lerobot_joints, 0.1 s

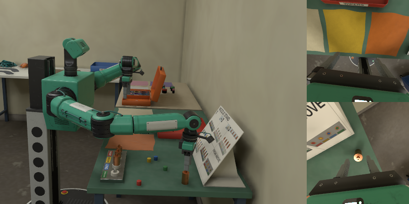R joints 90 43 -85 57 -93 94 -156, 743 -440 91, 0 0 -100, -18 -98 0, 52. L joints 112 50 -78 135 -60 100 -91, 351 181 239, 0 0 -100, 0 -100 0, 110. Torso joints 513. Base. Camera 684 -1715 713, -8 96 -26, 99 10 5
{"right_j1.pos": 89.9, "right_j2.pos": 43.1, "right_j3.pos": -84.6, "right_j4.pos": 57.0, "right_j5.pos": -93.1, "right_j6.pos": 94.3, "right_j7.pos": -155.7, "right_grip.pos": 47, "left_j1.pos": 111.7, "left_j2.pos": 50.0, "left_j3.pos": -78.2, "left_j4.pos": 134.7, "left_j5.pos": -59.8, "left_j6.pos": 99.5, "left_j7.pos": -91.3, "left_grip.pos": 100, "t1.pos": 513.3, "forward.pos": 0.0, "left.pos": 0.0, "turn_left.pos": 0.0}

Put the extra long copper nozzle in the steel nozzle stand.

{"right_j1.pos": 89.7, "right_j2.pos": 43.1, "right_j3.pos": -84.6, "right_j4.pos": 57.2, "right_j5.pos": -93.1, "right_j6.pos": 94.1, "right_j7.pos": -155.6, "right_grip.pos": 47, "left_j1.pos": 111.7, "left_j2.pos": 50.0, "left_j3.pos": -78.2, "left_j4.pos": 134.7, "left_j5.pos": -59.8, "left_j6.pos": 99.6, "left_j7.pos": -91.3, "left_grip.pos": 100, "t1.pos": 513.2, "forward.pos": 0.1, "left.pos": -0.1, "turn_left.pos": 0.0}
